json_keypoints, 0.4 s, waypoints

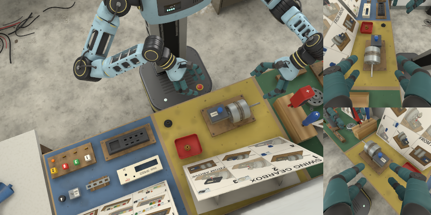R 428 -73 208, 50 50 -70, 71 -71 0, 51, tips 19 -34 131, 19 34 131, -19 33 131, -19 -33 131. L 518 158 200, 0 -68 -73, -100 1 0, 82, tips 19 49 131, 19 -49 131, -19 -49 131, -19 49 131. Base. Camera 826 -289 1165, -35 7 -93, 35 93 -7
{"right": {"points": [367.6, -133.4, 292.3, 402.8, -48.1, 207.7, 453.1, -98.3, 207.9], "thumb": [18.6, -33.5, 131.2], "index": [18.6, 33.7, 131.2], "middle": [-18.6, 32.9, 131.2], "ring": [-18.6, -32.7, 131.0]}, "left": {"points": [518.0, 240.2, 288.0, 466.8, 158.6, 200.2, 568.4, 158.1, 200.2], "thumb": [18.6, 48.9, 131.1], "index": [18.6, -48.9, 131.3], "middle": [-18.6, -48.7, 131.2], "ring": [-18.6, 49.0, 131.2]}, "base": [0.0, 0.0, 0.000]}

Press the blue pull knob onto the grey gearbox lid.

{"done": true}
